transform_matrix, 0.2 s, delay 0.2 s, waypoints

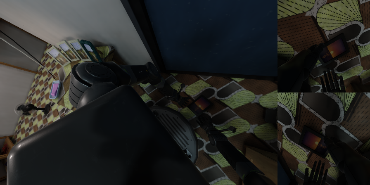R 371 -35 128, 22 94 -26, 4 -27 -96, 29, tips 55 104 74, 27 143 97, 4 153 102, -17 145 98, -40 123 85. L 369 33 127, 22 -94 -26, -4 -28 96, 30, tips 56 -104 74, 26 -144 97, 4 -154 102, -17 -142 102, -40 -123 85. Base. Head 55 60. Camera 259 55 1002, -17 41 -90, 72 -57 -40
right matrix: 0.975 0.041 0.219 0.371 -0.200 -0.274 0.941 -0.035 0.098 -0.961 -0.259 0.128; gripper: 0.029; thumb: 0.055 0.104 0.074; index: 0.027 0.143 0.097; middle: 0.004 0.153 0.102; ring: -0.017 0.145 0.098; little: -0.040 0.123 0.085
left matrix: 0.974 -0.041 0.222 0.369 0.203 -0.276 -0.940 0.033 0.100 0.960 -0.260 0.127; gripper: 0.030; thumb: 0.056 -0.104 0.074; index: 0.026 -0.144 0.097; middle: 0.004 -0.154 0.102; ring: -0.017 -0.142 0.102; little: -0.040 -0.123 0.085
base: 0.000 0.000 0.000
head: 0.961 1.047

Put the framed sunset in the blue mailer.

right matrix: 0.974 0.045 0.221 0.369 -0.200 -0.281 0.939 -0.034 0.105 -0.959 -0.264 0.125; thumb: 0.056 0.104 0.074; middle: 0.003 0.153 0.102
left matrix: 0.974 -0.040 0.223 0.369 0.204 -0.278 -0.939 0.033 0.099 0.960 -0.262 0.125; index: 0.027 -0.143 0.097; middle: 0.005 -0.153 0.102; ring: -0.017 -0.145 0.098; little: -0.040 -0.122 0.085
